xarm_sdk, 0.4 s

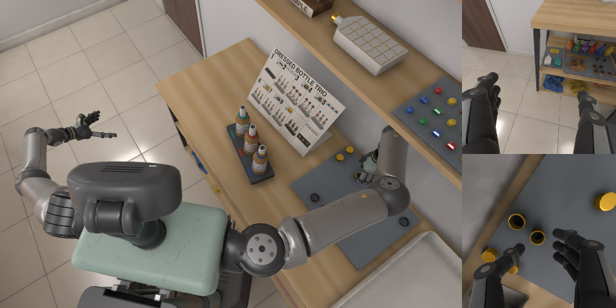R 511 -638 72, 0 -1 -100, -100 4 0, 46, tips 0 -33 145, 23 31 147, 0 31 147, -23 31 147. L 565 576 18, 69 -45 -56, -58 -81 -6, 126, tips 0 76 145, 23 -74 146, 0 -73 147, -23 -74 147. Base. Camera -6 -199 1155, 42 10 -90, 19 -98 -3
right.set_servo_cartesian([510.8, -637.6, 71.7, -179.9, -0.8, -92.2])
right.set_gripper_position(312)
right.move_thumb(0.0, -33.1, 144.7)
right.move_index(23.0, 31.1, 146.9)
right.move_middle(0.0, 30.9, 146.8)
right.move_ring(-23.0, 31.4, 147.0)
left.set_servo_cartesian([564.6, 575.6, 18.4, -174.0, -55.5, -40.7])
left.set_gripper_position(850)
left.move_thumb(0.0, 75.5, 145.1)
left.move_index(23.0, -73.9, 146.5)
left.move_middle(0.0, -73.3, 147.0)
left.move_ring(-23.0, -74.5, 146.5)
base.move(0.0, 0.0, 0.0)

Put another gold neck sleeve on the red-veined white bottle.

right.set_servo_cartesian([515.1, -638.4, 42.8, -179.9, -0.8, -92.2])
right.set_gripper_position(313)
right.move_thumb(0.0, -33.4, 144.7)
right.move_index(23.0, 30.2, 146.9)
right.move_middle(0.0, 30.1, 146.8)
right.move_ring(-23.0, 30.5, 147.0)
left.set_servo_cartesian([564.9, 575.6, 18.0, -174.0, -55.6, -40.7])
left.move_thumb(0.0, 75.5, 145.3)
left.move_index(23.0, -73.9, 146.8)
left.move_middle(0.0, -73.3, 147.2)
left.move_ring(-23.0, -74.1, 146.7)
